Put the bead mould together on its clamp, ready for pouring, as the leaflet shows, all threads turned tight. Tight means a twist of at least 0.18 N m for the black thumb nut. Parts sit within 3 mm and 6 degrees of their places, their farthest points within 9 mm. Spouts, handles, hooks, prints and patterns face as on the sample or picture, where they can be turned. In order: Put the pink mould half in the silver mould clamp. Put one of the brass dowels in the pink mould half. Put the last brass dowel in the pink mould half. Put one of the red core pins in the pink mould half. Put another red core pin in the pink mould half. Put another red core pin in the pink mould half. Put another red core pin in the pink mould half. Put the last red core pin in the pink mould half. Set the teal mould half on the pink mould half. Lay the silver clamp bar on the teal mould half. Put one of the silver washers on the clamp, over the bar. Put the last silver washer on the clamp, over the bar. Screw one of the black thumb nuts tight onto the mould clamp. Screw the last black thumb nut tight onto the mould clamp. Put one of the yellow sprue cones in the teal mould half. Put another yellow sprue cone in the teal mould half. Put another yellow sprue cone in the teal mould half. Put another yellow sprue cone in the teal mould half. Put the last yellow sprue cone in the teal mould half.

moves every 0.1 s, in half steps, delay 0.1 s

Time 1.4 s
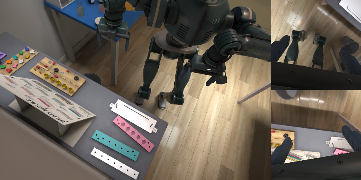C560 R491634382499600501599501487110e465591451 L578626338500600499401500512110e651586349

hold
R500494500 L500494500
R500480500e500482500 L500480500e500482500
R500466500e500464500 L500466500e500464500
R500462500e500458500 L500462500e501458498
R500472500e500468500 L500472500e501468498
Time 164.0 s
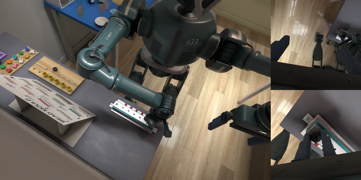C560 R543677307499600499404499470023e476604332 L584605278500600499406500534110e649575305

R499500502500608500500
R499500502501610498500
R499500502501610498500
R499500502500608500500e500494500
R499500502500608500500
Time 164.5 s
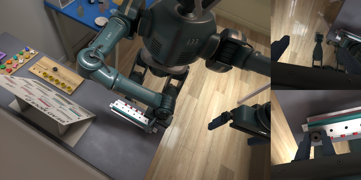C560 R543677307499600500422499563023e476604332 L584605278500600500406500534110e650575305

R499500502500608500500
R499500502500606500500
R500500500500590500500
R500500500500568500500
R500500500500538500500
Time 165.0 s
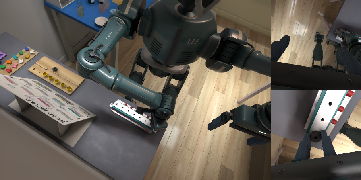C560 R543677307499600500499500600023e476604332 L584605278500600500406500534110e650574305

hold
R500500500500502500500
hold
R500500500500500500510
R500500500500500500509
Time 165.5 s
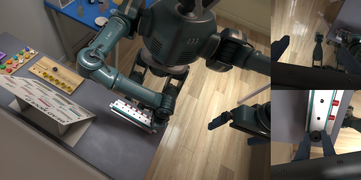C560 R543677307499600500510500600025e476604332 L584605278500600499406500534110e650574305

hold
hold
R500500500500496500500
R500500500500476500500
R500500500500450500500
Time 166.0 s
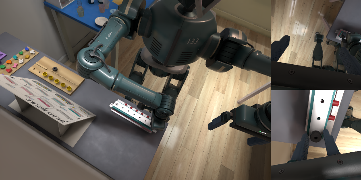C560 R543677307499600500503500600032e476604332 L584605278500600499406500534110e650574305

R500500500500424500500
R500500500500404500500e503496499
R500500500500394500500
R500500500500392500500
R500500500500392500500
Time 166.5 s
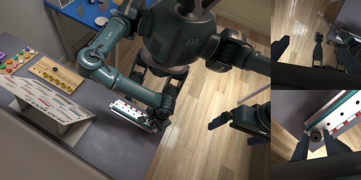C560 R543677307499600500428499570032e476604332 L584605278500600500406500534110e649575305

R500500500500390500500
R500500500500390500500
R500500500500392500500
R500500500500392500500e500496500
R500500500500392500500
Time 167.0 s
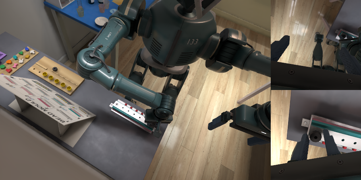C560 R543677307499600500402499480032e475604332 L584604278500600499406500534110e649575305

R500500500500392500500
R500502500500392500500
R500500500500390500500
R500500500500390500500
R500500500500392500500
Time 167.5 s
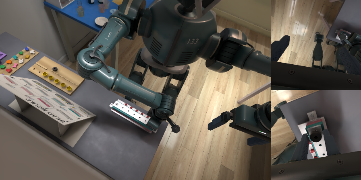C560 R543677307499600500462499407032e475605332 L584605278500600500406500534110e650574305

R500500500500392500500
R500500500500392500500
R500500500500392500500e503494499
R499500502500392500500
R500500500500390500500
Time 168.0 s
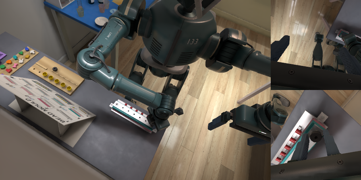C560 R543677307499600499555500416032e475604333 L584605278500600500406500534110e649575305

R500500500500390500500
R500500500500392500500
R500500500500392500500
R498500499500392500500
R498500499500392500500
